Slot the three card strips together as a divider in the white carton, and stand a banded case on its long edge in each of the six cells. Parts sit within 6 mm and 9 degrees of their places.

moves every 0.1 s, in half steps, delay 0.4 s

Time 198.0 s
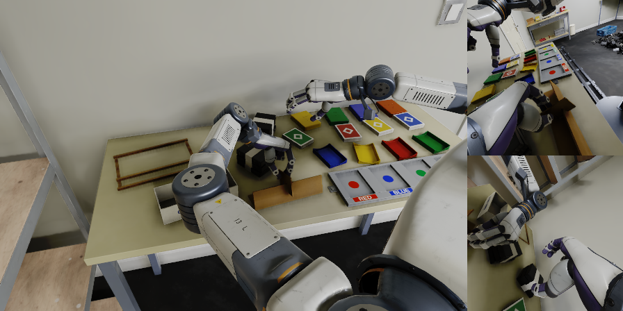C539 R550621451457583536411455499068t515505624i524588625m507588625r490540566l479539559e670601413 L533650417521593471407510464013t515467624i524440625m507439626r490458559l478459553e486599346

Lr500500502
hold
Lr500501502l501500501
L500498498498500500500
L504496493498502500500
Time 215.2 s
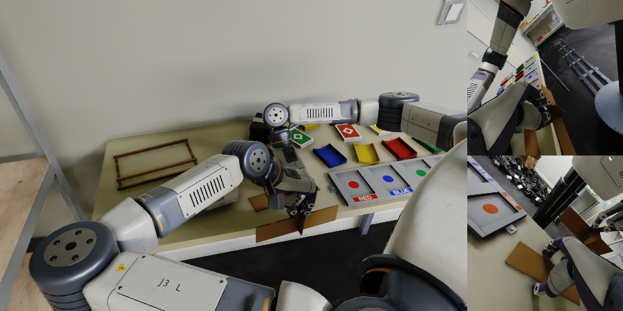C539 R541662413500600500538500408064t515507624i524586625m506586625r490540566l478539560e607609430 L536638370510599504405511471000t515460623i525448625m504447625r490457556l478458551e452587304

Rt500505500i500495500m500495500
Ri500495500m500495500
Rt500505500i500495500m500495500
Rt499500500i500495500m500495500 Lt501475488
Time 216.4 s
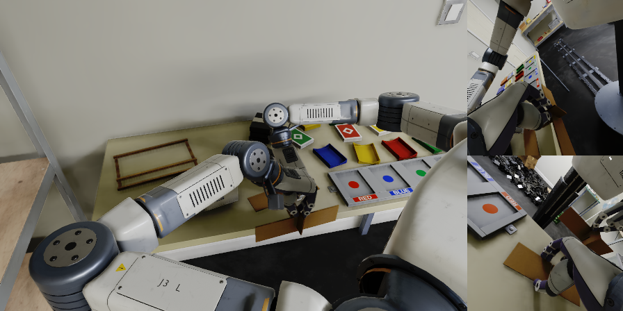C539 R541662413500600500538500408043t515517624i524574625m506575624r490540564l479539558e607609430 L536638370510599504405511471000t514459623i525448625m503447625r490457556l478458551e452587304

Rt501510498l500501498
Rr500501497l500501498
Lt504475489i499515493
hold
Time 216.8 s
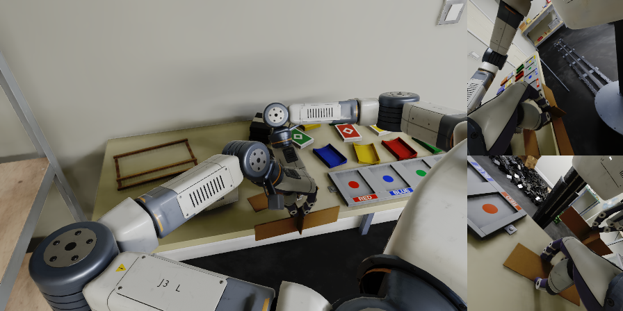C539 R541662413500600500538500408040t515518624i524572625m506574625r490540561l479539555e607609430 L536638370510599504405511471000t513460623i521448625m509448625r490457556l478458551e452587304

R502504500t501509499r500501499l500501498
R502496500 L500500502
R502484500 L499500506
R502460502500502500500r499501499 L500500510t505474488m497513492
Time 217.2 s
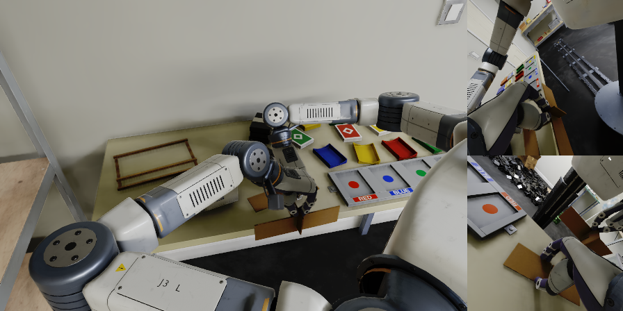C539 R541662413500600500538500408040t515518624i524571625m506574625r490541557l479540553e607609430 L536638370510599504405511471000t513460624i519449624m508448625r490457556l478458551e452587304

R501438504500506502500 L500500512498498500500
R503434515499516504500 L501500516
R507446524499528506500e536474511 L500500522496496497500t507474488i501516492m503510495
R508460532498538508500e549478510 L498500528496496497500e508498520
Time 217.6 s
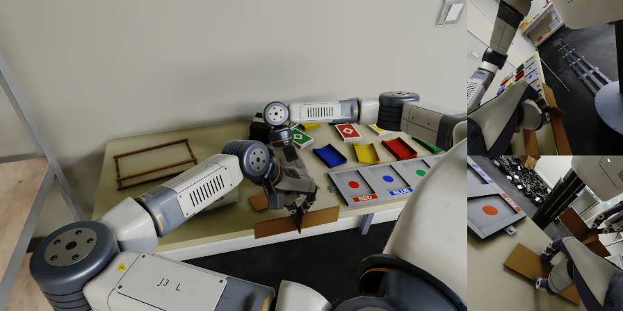C539 R541659413500600500538500408039t515519624i524572625m506575625r490542557l478541551e608608430 L536638371510599504405511471000t512460624i519449624m507448625r490457556l478458551e452588305

R510470533498542508500 L499500535495494497500t505474488i500515493
R508474530498542508500 L498500538495494497500i498510495m500513493
R508476530498540510500 L498502540493494496500
R508476530498540510500 L497502544493494496500i498511495m498514492
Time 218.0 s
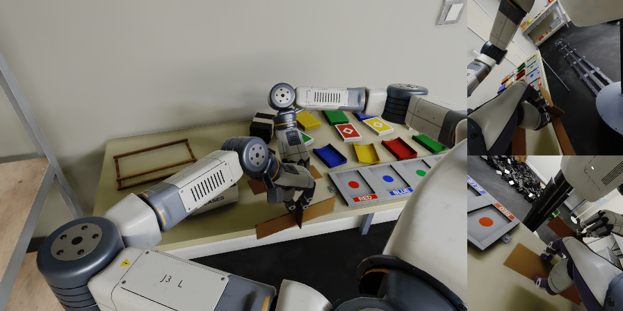C539 R542648417497600500523500403039t515519624i524572625m506575625r490542556l478541551e614603432 L536638375511599502406511468000t513460624i523449624m505447625r490457556l478458551e453588308

R510476531498540510500 L497500546493494496500i497510496m496515491
R510478531498542508500 L498500549493494496500
R508478530498542508500 L499502547493494496500
R509476528498540510500 L499502547493494496500
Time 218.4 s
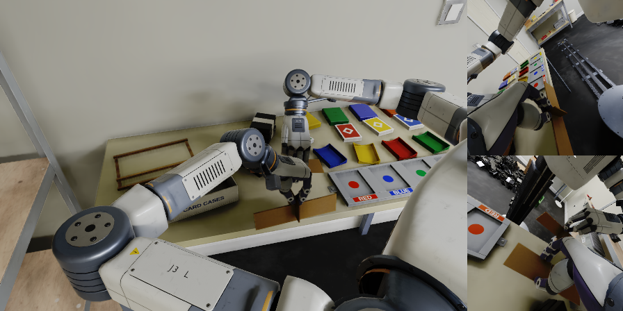C539 R543643423491600500496500400039t515519624i524572625m506575625r490542556l478541551e623602432 L536638382513599498407512464000t514460624i524449624m509447625r490457556l478458551e456589313

R511472527498540510500 L499502547493492496500e521500535
R513468525496540511500 L499500547491492496500e523496537
R518462522495538513500e560482488 L498500549491494496500t504474488
R528446512492530519500e573476482 L499502547491494496500
